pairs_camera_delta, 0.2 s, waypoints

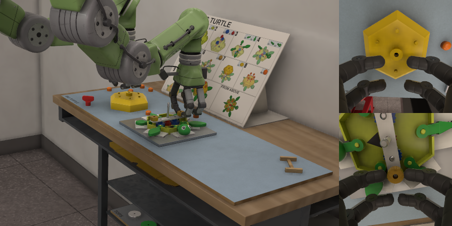R 48 7 1519, -5 95 31, -42 -30 86, 21, tips 18 -19 131, 18 19 131, -18 10 128, -18 -10 128. L -137 -77 1652, -4 95 31, 60 27 -75, 27, tips 19 21 131, 18 -21 131, -18 -20 130, -18 20 130. Base. Camera 522, 5 -95 -31

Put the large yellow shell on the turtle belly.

R: position x=-5 y=-2 z=+7 rotation rx=+1.4 ry=-27.9 rz=-9.2 grip=+5 thumb thumb_x=+0 thumb_y=-2 thumb_z=+0 index index_x=+0 index_y=+3 index_z=+0 middle middle_x=+0 middle_y=+8 middle_z=+2 ring ring_x=+0 ring_y=-8 ring_z=+2 | L: position x=+0 y=+0 z=+0 grip=-1 thumb thumb_x=+0 thumb_y=+0 thumb_z=+0 index index_x=+0 index_y=+0 index_z=+0 middle middle_x=+0 middle_y=+0 middle_z=+0 ring ring_x=+0 ring_y=+0 ring_z=+0 | base forward=+0 left=+0 turn_left=+0.0
